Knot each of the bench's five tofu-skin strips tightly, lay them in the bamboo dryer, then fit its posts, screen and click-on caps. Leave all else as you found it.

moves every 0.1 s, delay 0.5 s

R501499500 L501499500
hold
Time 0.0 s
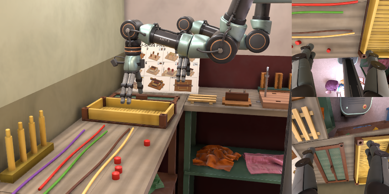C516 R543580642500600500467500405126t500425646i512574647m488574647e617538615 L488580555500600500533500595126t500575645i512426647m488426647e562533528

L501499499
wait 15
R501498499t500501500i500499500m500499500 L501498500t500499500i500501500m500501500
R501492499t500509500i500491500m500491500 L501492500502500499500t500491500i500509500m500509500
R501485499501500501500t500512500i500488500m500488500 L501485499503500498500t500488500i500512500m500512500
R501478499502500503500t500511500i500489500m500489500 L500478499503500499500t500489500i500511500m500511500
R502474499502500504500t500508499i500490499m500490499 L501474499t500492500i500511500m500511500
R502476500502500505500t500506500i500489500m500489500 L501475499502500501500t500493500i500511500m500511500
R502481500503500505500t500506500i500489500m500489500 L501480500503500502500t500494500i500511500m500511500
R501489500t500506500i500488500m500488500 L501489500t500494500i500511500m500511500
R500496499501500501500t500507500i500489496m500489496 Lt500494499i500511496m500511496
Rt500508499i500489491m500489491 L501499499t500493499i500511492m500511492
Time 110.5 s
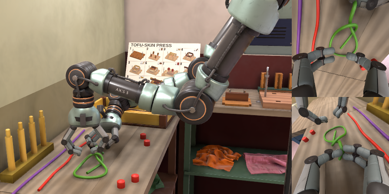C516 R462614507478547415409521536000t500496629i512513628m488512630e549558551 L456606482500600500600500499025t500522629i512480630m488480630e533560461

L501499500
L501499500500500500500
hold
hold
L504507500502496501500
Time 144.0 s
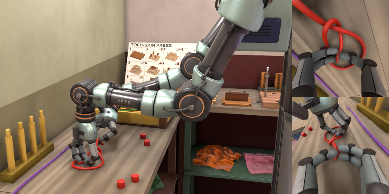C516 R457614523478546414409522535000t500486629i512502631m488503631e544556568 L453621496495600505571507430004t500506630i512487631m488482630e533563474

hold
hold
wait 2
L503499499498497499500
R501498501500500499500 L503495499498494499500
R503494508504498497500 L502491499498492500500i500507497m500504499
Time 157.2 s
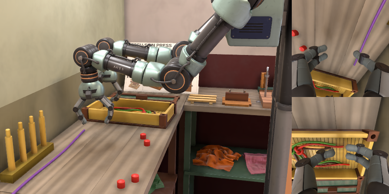C516 R457600599500600500403500523024t500479630i512520631m488520630e536548592 L453600537508600504400508502064t500541640i512460641m488460641e524554510

B507533500
B505523500
B503512500
hold
hold
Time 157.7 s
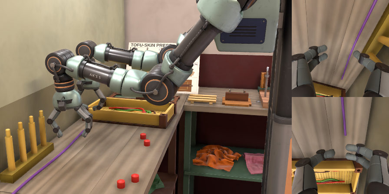C516 R444600570500600500403500523024t500479630i512520631m488520630e523548562 L440600507508600505400508503064t500541640i512460641m488460641e511554481

hold
hold
hold
R498505498 L497505499500500501500
R497510500500499500500 L494511501499499503500
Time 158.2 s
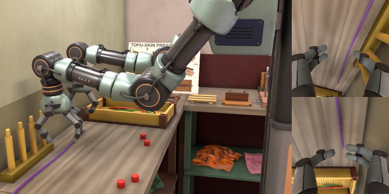C516 R439600560500600500403500523024t500479630i512520631m488520630e519548552 L435600497508600505400508503064t500541640i512460641m488460641e506554471

R496513501 L493513501498499504500
R496511500 L493512501498499504500
R498507500 L496507501
hold
hold
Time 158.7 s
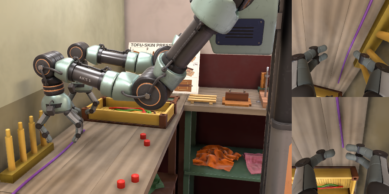C516 R439601560500600500403500523024t500479630i512520631m488520630e519548553 L435601498508600504400508503064t500541640i512460641m488460641e506553471

hold
hold
hold
hold
R501507501501498503500 L503506500500505499500
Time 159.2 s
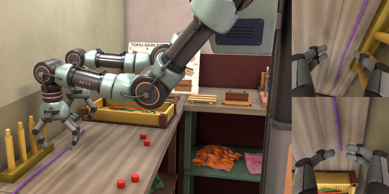C516 R437606560500600500403500522024t500479630i512520631m488520630e517546554 L432606498503600502400503501064t500541640i512460641m488460641e506553471

R502516502502496506500 L505514501501509498500
R503525503501496506500 L506520502501510499500
R503530503501497505500 L506522502501509500500
R502528502 L504520501500506500500
R501522500500499502500t500505500i500495500m500496500 L502515500
R500510500m500495500 L504507498500500500500
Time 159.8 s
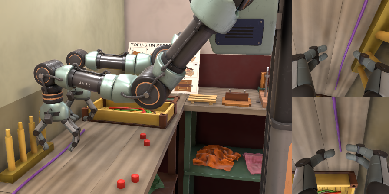C516 R437609561498600501402497520024t500479630i512520631m488520630e518547554 L432608498504600502400504506064t500541640i512460641m488460641e506553471

R502504500i500495500m500495500 L509503497501500499500
Rt500502501i500495499m500495500 L511502497501500497500
Ri500495500m500495500 L511502497501499496500
Rt500501502i500495500m500495500 L511502496501499495500
Rt500502502i500495500m500495500 L511503496t500497498i500504494m500504494
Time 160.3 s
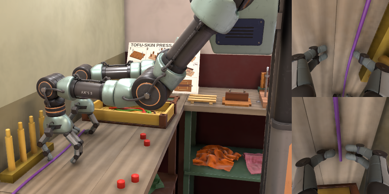C516 R437621562491600501402491516019t500482628i512518631m488518630e521550554 L434618499505600502401504516063t500541640i512460641m488460641e506554471

Rt500502502i500495500m500495500 L507503498t500490492i500512489m500512489
Rt500503502i500495500m500495500 L502504499t500487490i500511490m500512490
Rt500503502i500495500m500495500 L497502501499500500500i500510495m500511495
Rt500503501i500495500m500495500 L495500501t500495496i500508498
Rt500499501i500494500m500494500 L496500502499501501500t500497499i500505500m500505500
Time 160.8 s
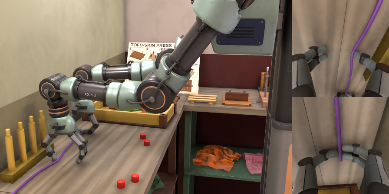C516 R438621562491600501402491516008t500486628i512511631m488511630e521550555 L438617498508600505402507516065t500543640i512460641m488460641e508556470

Ri500494499m500494499 L495500501499501501500t500497500i500505500m500505500
Rt500502499i500497498m500497498 L496500502499500502500t500494501
Rt500507498i500496497m500496497 L496500502499500502500t500496500i500501500m500500499
Rt500510496i500494495m500494495 L497500502499500502500t500495499i500502499m500501499
L496500501t500499500i500501500m500501500
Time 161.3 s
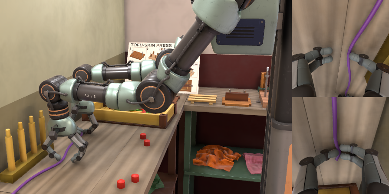C516 R437621562491600501402491516002t500488629i512506632m488506632e521551555 L438619498509600504402508516036t500529629i512476631m488475631e508555470

Rm500493496 L496501501499500501500t500499499i500503499m500503500
L495500502499500501500t500499500i500501500m500501500
L496500502499500502500t500498499i500502499m500501499
L497501502499500502500t500499500i500499500m500499500
L498505501499500502500t500499501
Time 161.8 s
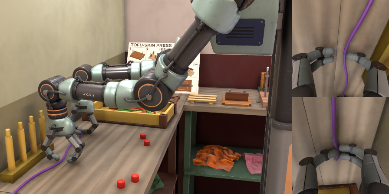C516 R437621562491600501402491516000t500488628i512505631m488505631e521551555 L435619499506600502401505516026t500523629i512479630m488479630e507554470

L499507500t500500501
L501505500m500500501
hold
Li500500501
Lt500497502i500503501m500504501
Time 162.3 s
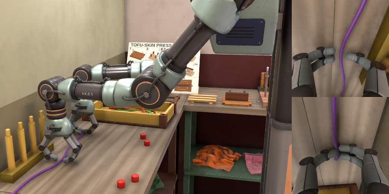C516 R437621562491600501402491516000t500488628i512505631m488505631e521551555 L433620499503600500401503516024t500521629i512481630m488480630e505553471

Lt500496501i500504500
Li500505500m500505500
L502504499t500497500i500505500m500505500
Li500505500m500505500
Lt500498501i500504501m500504501
Lt500497501i500504501m500504501
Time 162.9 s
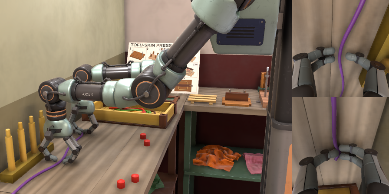C516 R437621562491600501402491516000t500488628i512505631m488505631e521550555 L432621499502600500401502516021t500519629i512481630m488482631e505553471

Li500504501m500504501
Lt500497501i500505500m500505500
Lt500496501i500505500m500505500
Li500505500m500505500
Lt500496500i500505500m500505500
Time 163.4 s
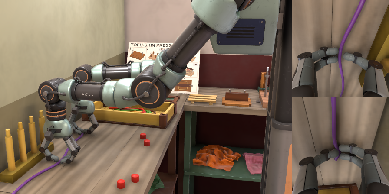C516 R437621562491600501402491516000t500488628i512505631m488505631e521550555 L433621499502600500401502516010t500515629i512488630m488488630e505553471

Lt500501500i500505500
Li500505500m500501500
Lt500499499i500501499m500501499
Lt500495498i500502498m500503498
Lt500492497i500504497m500505497
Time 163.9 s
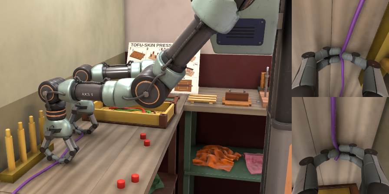C516 R437621562491600501402491516000t500488628i512505631m488505631e521550555 L432621499502600500401502516002t500512629i512493631m488492631e505553471

Lt500491496i500506497m500507497
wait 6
R503492491496502500500 L503497497500494500500
R504483482491503501500 L504490495501487500500
R504480472485504501500i500493496 L504481494501481500500
R507485465481506500500 L504474492500476499500i500507496m500507496
R508492460476507500500 L505471491500471499500
